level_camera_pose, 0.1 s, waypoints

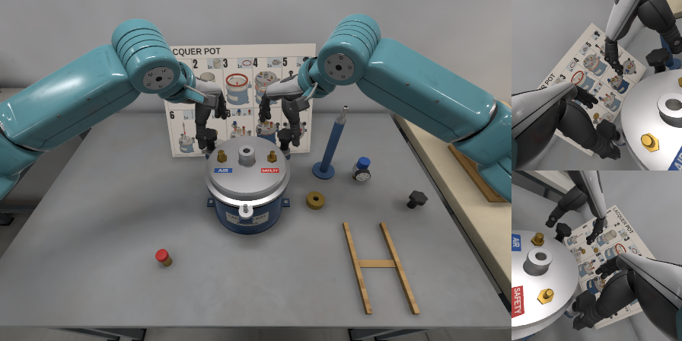R 53 335 405, 0 100 0, -60 0 80, 90, tips 15 -6 125, 21 99 126, 4 99 125. L -97 335 407, 1 100 0, -29 0 -96, 90, tips 15 6 124, 22 -99 126, 4 -99 126. Base. Head 0 50. Camera 1282, 0 77 64, 100 0 0
R513584351500600500440500580090t500500500i500500500m500500500 L476584352501600500471500404090t500500500i500500500m500500500 B500500500 E500500

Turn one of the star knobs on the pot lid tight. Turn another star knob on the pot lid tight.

R511584351500600500424500565091t500500499m500499500 L475584353501600500495500400090i500501500 E500498
